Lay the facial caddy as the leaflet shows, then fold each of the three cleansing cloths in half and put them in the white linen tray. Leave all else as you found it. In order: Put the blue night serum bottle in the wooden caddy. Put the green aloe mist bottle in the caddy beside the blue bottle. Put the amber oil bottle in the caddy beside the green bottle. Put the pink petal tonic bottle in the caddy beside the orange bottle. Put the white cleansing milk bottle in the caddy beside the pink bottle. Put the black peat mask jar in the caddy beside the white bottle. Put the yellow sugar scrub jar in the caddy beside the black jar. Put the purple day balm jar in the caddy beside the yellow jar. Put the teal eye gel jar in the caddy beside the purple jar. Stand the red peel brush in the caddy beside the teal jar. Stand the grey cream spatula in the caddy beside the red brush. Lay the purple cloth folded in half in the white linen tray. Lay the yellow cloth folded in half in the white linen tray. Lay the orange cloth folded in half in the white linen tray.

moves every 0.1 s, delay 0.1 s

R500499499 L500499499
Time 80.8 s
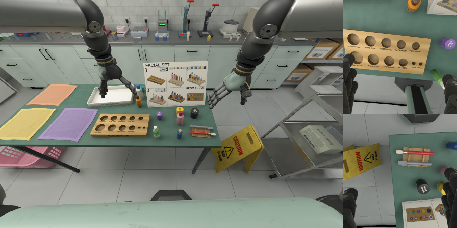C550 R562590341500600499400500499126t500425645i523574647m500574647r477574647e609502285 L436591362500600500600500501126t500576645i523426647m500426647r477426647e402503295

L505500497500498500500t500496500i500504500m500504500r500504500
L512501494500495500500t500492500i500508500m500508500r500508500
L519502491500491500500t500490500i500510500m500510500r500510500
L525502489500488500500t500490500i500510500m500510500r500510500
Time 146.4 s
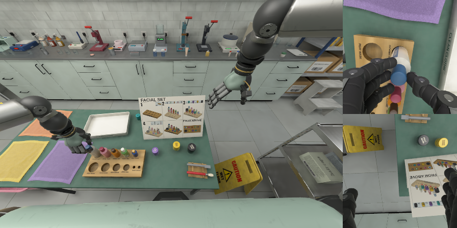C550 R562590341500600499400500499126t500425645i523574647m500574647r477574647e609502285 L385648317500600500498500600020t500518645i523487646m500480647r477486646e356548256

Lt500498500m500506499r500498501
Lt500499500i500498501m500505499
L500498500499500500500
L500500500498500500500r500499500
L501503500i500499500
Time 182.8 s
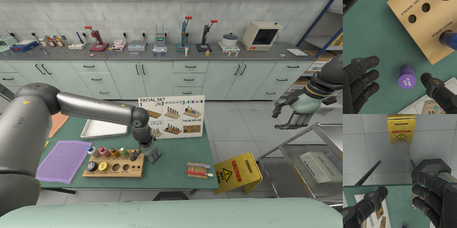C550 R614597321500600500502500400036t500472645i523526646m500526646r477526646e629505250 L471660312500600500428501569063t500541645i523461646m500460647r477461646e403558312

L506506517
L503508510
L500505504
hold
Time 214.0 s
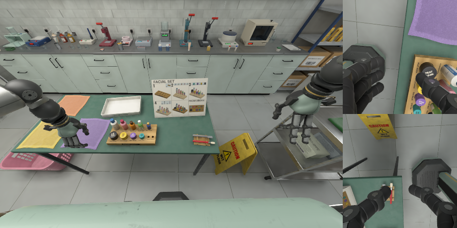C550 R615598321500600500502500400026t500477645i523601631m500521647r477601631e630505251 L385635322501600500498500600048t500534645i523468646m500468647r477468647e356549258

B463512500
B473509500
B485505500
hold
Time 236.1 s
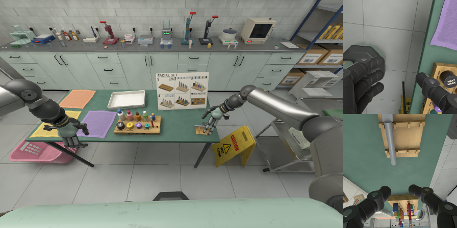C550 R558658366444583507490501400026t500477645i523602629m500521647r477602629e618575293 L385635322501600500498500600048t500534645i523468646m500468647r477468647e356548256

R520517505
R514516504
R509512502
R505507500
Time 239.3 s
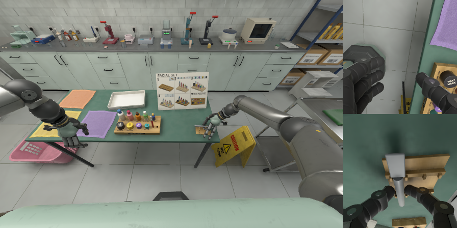C550 R563680369449586506489500401013t500483645i523602629m500514647r477602629e608583298 L385635322501600500498500600048t500534645i523468646m500468647r477468647e356548256

Rt500501500i500501500m500499500r500501500
hold
Rt500503499i500499501m500494498r500499501
Rt500507497i500496504m500487495r500496504
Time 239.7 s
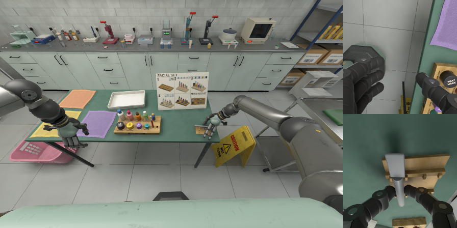C550 R563680369449586506489500401011t500484645i523602629m500513647r477602629e608583298 L385635322501600500498500600048t500534645i523468646m500468647r477468647e356548256

Rt500510496i500493506m500484493r500493506
Ri500492506m500486494r500492506
Rt500510496i500493506r500493506
Ri500494504r500494504
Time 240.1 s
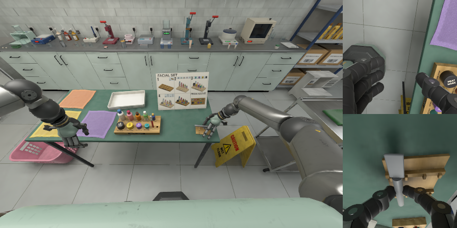C550 R563680369449586506489500401007t500485644i523594636m500511646r477594636e608583298 L385635322501600500498500600048t500534645i523468646m500468647r477468647e356548256

Ri500493504r500493504
Ri500494504r500494504
Ri500493504r500493504
R500494499i500494503r500494503
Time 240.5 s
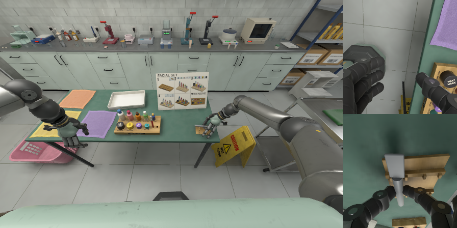C550 R563680369449586506489500401007t500486644i523587641m500511646r477587641e608583298 L385635322501600500498500600048t500534645i523468646m500468647r477468647e356548256

R500489499
R501484499i500496502r500496502
R501480498i500496502r500496502
R500475498
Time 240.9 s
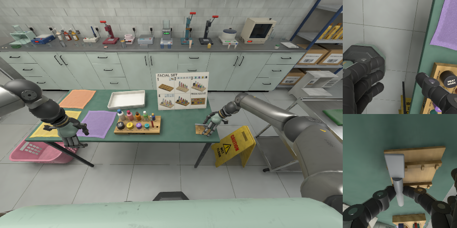C550 R563675369449586506489500401007t500486644i523581644m500511646r477581644e610582298 L385635322501600500498500600048t500534645i523468646m500468647r477468647e356548256

R499472498500499500500
R496470498503496498500
R491471498507493495500
R486476497509490493500
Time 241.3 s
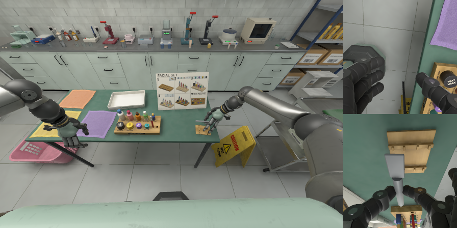C550 R561663369451587507493504400007t500486644i523579645m500511646r477579645e614577296 L385635322501600500498500600048t500534645i523468646m500468647r477468647e356548256

R481484496510489492500
R478490496511488492500
R478495496511488492500e498494503
R479497496511488492500
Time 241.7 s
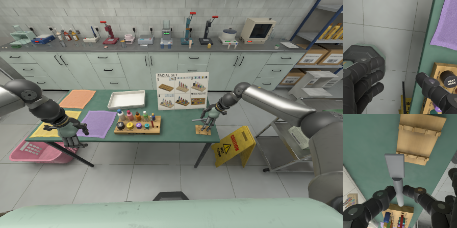C550 R553657368460591513511519402007t500486644i523578645m500511646r477578645e617573295 L385635322501600500498500600048t500534645i523468646m500468647r477468647e356548256

R480497496511488492500
R480498496511488492500
R481498496511489492500
R482498496511489492500
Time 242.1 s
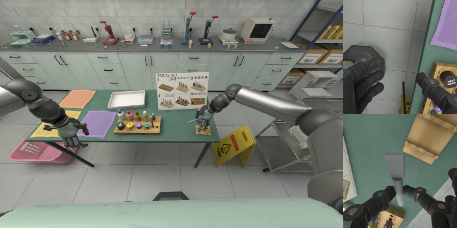C550 R544657367468592522531532410007t500486644i523578645m500511646r477578645e615572297 L385635322501600500498500600048t500534645i523468646m500468647r477468647e356548256

R482498497512488492500
R482498496512488492500
R483498496511488492500
R484498496511488492500
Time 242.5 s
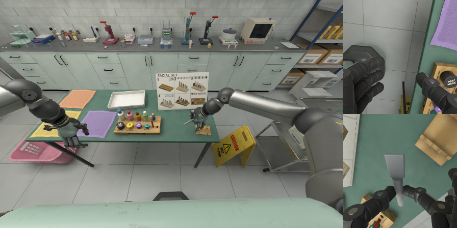C550 R536656366476591534553542426007t500486644i523578645m500511646r477578645e612572300 L385635322501600500498500600048t500534645i523468646m500468647r477468647e356548256

R484499496511489492500
R484499496511489492500
R484499496511489492500
R484498496512488492500
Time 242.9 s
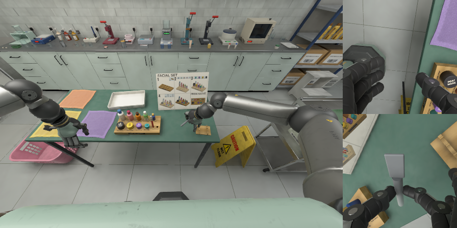C550 R529656365480588543568544442007t500486644i523578645m500511646r477578645e610572302 L385635322501600500498500600048t500534645i523468646m500468647r477468647e356548256

R484498496511488492500
R483498496511488492500
R484499497511489492500
R484499497512489492500
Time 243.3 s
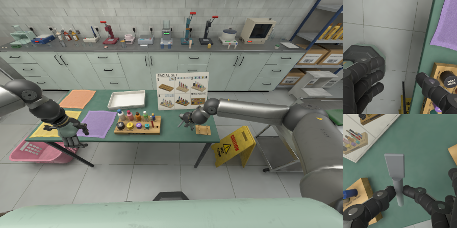C550 R522655365482582554583543463007t500486644i523578645m500511646r477578645e606573304 L385635322501600500498500600048t500534645i523468646m500468647r477468647e356548256

R484498496512488492500
R484499496511488491500
R483499496511488492500
R483499497511488492500
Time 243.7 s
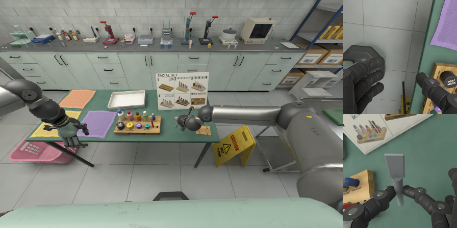C550 R514655364481575564592535486007t500486644i523578645m500511646r477578645e602574307 L385635322501600500498500600048t500534645i523468646m500468647r477468647e356548256

R483498496511489492500
R482498496511488492500
R482499496511488493500
R481499496512488493500
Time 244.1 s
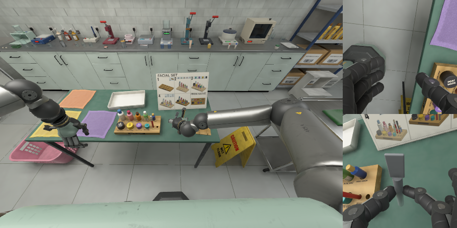C550 R506655363478566572597524508007t500486644i523578645m500511646r477578645e597573310 L385635322501600500498500600048t500534645i523468646m500468647r477468647e356548256

R480498496512489492500
R478498496511488492500
R476499497511488492500
R474499498510490493500
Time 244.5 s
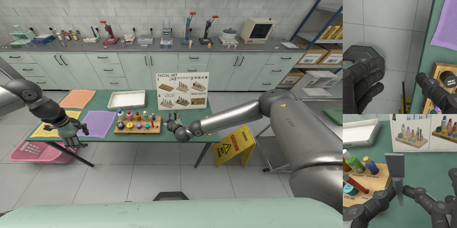C550 R495654362471555578595507530007t500486644i523578645m500511646r477578645e583566317 L385635322500600500498500600048t500534645i523468646m500468647r477468647e356548256

R471499499508492495500
R470500502504495497500
R471502504
R475504505
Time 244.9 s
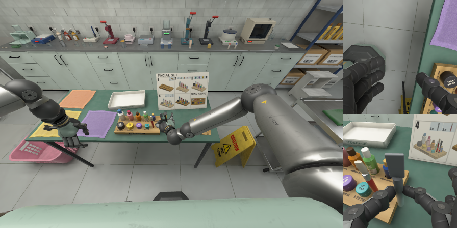C550 R483654363468551579592499538007t500486644i523578645m500511646r477578645e573565320 L385636322501600500498500600048t500534645i523468646m500468647r477468647e356548256

R481506505
R488509503
R494510501
R498506499
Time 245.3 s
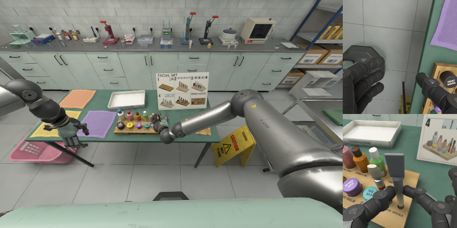C550 R476658365468552579592500538007t500486644i523578645m500511646r477578645e566571319 L385635322501600500498500600048t500534645i523468646m500468647r477468647e356548256

R501501499
hold
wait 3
R502499499
hold
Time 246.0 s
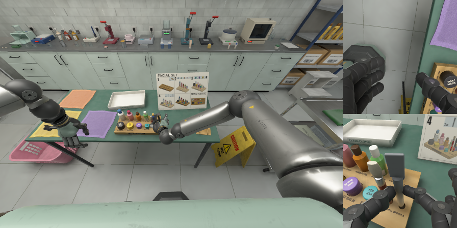C550 R475659365468552579592500538007t500486644i523578645m500511646r477578645e565572319 L385635322501600500498500600048t500534645i523468646m500468647r477468647e356548256

R502499499
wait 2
R501502499
R501504499500500499500
R501505499
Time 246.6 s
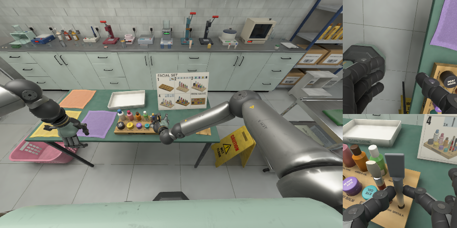C550 R476660365468552579592499538007t500486644i523578645m500511646r477578645e564572319 L385635322501600500498500600048t500534645i523468646m500468647r477468647e356548256

R500503499
R501503499
R501503499
R501504499
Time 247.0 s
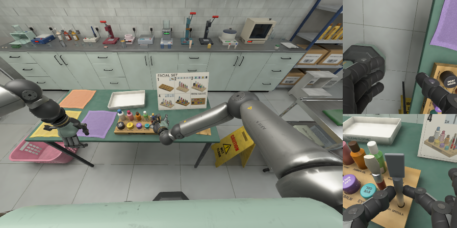C550 R476662365468552579592499538007t500486644i523578645m500511646r477578645e564573319 L385635322501600500498500600048t500534645i523468646m500468647r477468647e356548256

R501504499
hold
R501500499
hold
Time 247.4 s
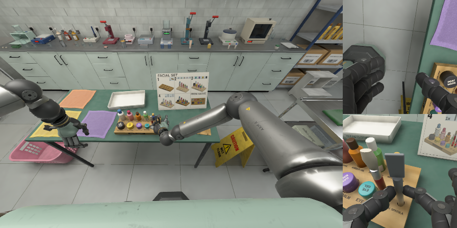C550 R476663365468552579592499538007t500486644i523578645m500511646r477578645e563573319 L385635322501600500498500600048t500534645i523468646m500468647r477468647e356548256

hold
R501502499t500511496i500499500m500488495r500499500
R501504499
R501504499
R501504499
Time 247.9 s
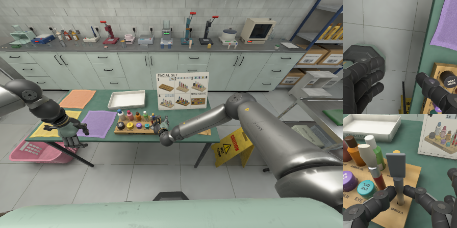C550 R476665365468552579592499538007t500487644i523577645m500511646r477577645e562574319 L385635322501600500498500600048t500534645i523468646m500468647r477468647e356548256

R501504499
R501504499t500507497m500489496
Rt500502499m500496499
R502501499t500499500m500501500
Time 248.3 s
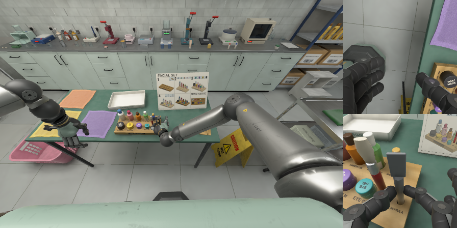C550 R475667366468552579592499538007t500487644i523577645m500512646r477577645e561575319 L385635322501600500498500600048t500534645i523468646m500468647r477468647e356548256

hold
Rt500499500
Rt500499500m500501500
Rt500497500m500502500
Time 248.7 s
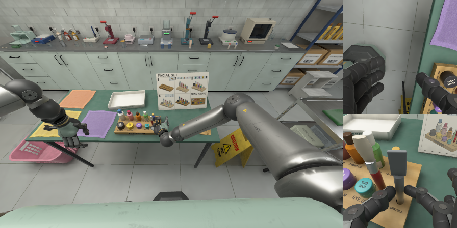C550 R476667366468552579592499538011t500485644i523577645m500513647r477577645e561575319 L385636322501600500498500600048t500534645i523468646m500468647r477468647e356548257

Rt500497500m500503500
Rt500498500i500503499r500503499
Ri500513493m500502500r500513493
Rt500499500i500514492r500514492
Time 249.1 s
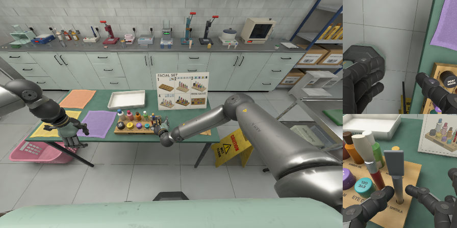C550 R476667366468552579592499538016t500482644i523579645m500516647r477579645e561575319 L385635322501600500498500600048t500534645i523468646m500468647r477468647e356548256

Ri500516490r500514492
Ri500512492r500512492
Ri500509493r500510492
Ri500506495
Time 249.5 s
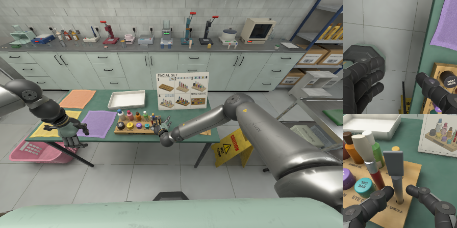C550 R476667366468552579592499538017t500482644i523597634m500517647r477597634e561575319 L385635322501600500498500600048t500534645i523468646m500468647r477468647e356548256

Ri500504496
Rr500507494
Ri500502499
Rr500504496
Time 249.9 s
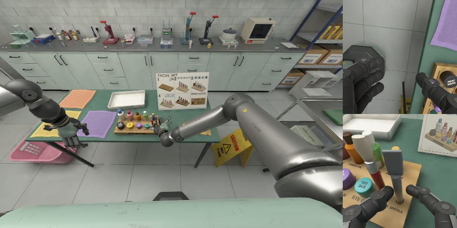C550 R476667366468552579592499538017t500482644i523602630m500517647r477600632e561575319 L385635322501600500498500600048t500534645i523468646m500468647r477468647e356548256

hold
hold
Rr500501499
hold
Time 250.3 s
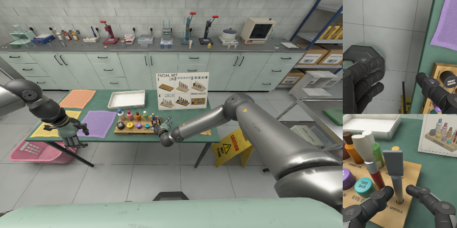C550 R476667366468552579592499538017t500482644i523603629m500517647r477602629e561575319 L385635322501600500498500600048t500534645i523468646m500468647r477468647e356548256

Lt500499500i500501500m500502500r500501500
R503498495 L503498499t500497500r500502500
R505498491 L504497498t500499500r500501500
R506498488 L506497498
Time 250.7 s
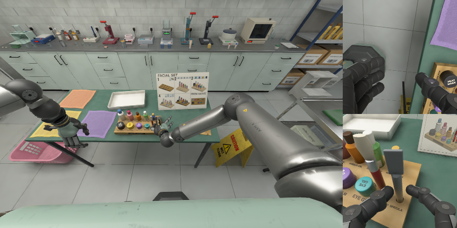C550 R477667364468552579592499538017t500482644i523603629m500517647r477603629e562574319 L386635322501600500498500600045t500532645i523469646m500469647r477469647e357548256

R507497485 L506497498
R509496482 L506497499
R510496480500501500500 L507497499e501495504
R510494478498504502500e512505498 L507496498e502494504
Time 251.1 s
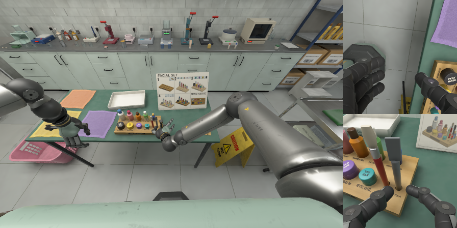C550 R480666357468552579593499538017t500482644i523603629m500517647r477603629e563572319 L388635321501600500498500600045t500532645i523469646m500469647r477469647e357548257

R512492476496507503500 L508496498
R512490478494511504500 L509496498
R510488481493514505500 L509496498
R510488484492514506500 L509496498e502494505
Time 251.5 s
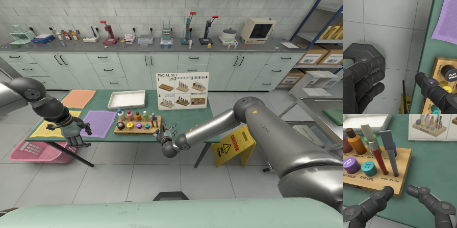C550 R484662348476557579597506526018t500482644i523603629m500517647r477603629e570577317 L391633321500600500498500600045t500532645i523469646m500469647r477469647e357546258

R509486486492514506500 L509496498e502493505
R508486488492515506500 L510495498
R508488489492515505500 L510495497
R508488489492515505500 L511495498
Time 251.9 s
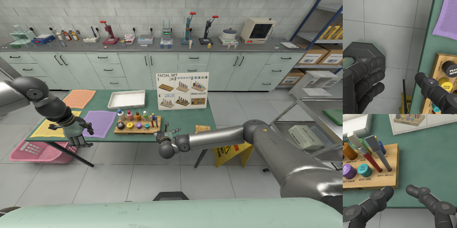C550 R487657343488565575599516502018t500482644i523603629m500517647r477603629e581597306 L394632320500600500498500600045t500532645i523469646m500469647r477469647e357545259

R507488489493514506500 L511495498
R507488489493515506500e490536467 L512495498e503492507
R507488490493515506500e485533467 L512495498e503490507
R508488490493515505500e484527471 L512495498
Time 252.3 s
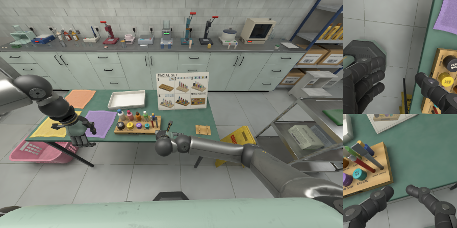C550 R490652338498573568595523478018t500482644i523603629m500517647r477603629e581616290 L399630320500600500498500600045t500532645i523469646m500469647r477469647e358543261

R507488490492514505500e483520476 L512495497
R507489490492515506500e482518478 L512494498
R507489491493515505500e482513484 L512494498
R507488491492515505500e481511486 L512495498
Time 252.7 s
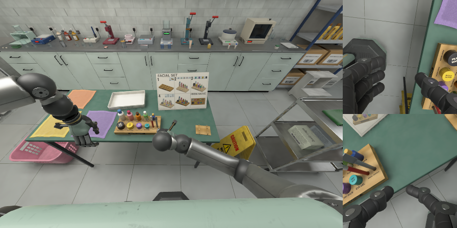C550 R494648334505581558585527455018t500482644i523603629m500517647r477603629e574626278 L404628320500600500498500600045t500532645i523469646m500469647r477469647e359541264

R507487491492515506500 L512495498
R507488491492515505500 L511496498e504493507
R506488491492514505500 L511496497e504490506
R504492494495509503500e495498506 L510495498
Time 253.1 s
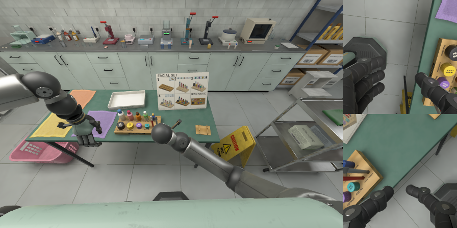C550 R496643330510588546571526434018t500482644i523603629m500517647r477603629e566630272 L408627319500600500498500600045t500532645i523469646m500469647r477469647e361539266

Re504495511 L509496498
R502499500500501500500 L506497499
L503498499
hold
